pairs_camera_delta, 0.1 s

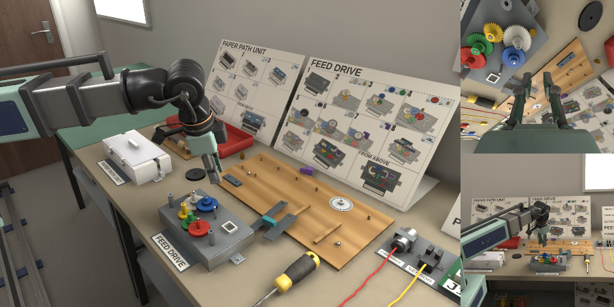R -33 42 731, 20 73 65, 2 -66 75, 23. Base. Camera 512, -4 -87 -50

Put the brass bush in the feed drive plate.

position x=+10 y=-19 z=+32 rotation rx=-10.0 ry=-22.5 rz=-21.3 grip=+3 | base forward=+0 left=+0 turn_left=+0.0
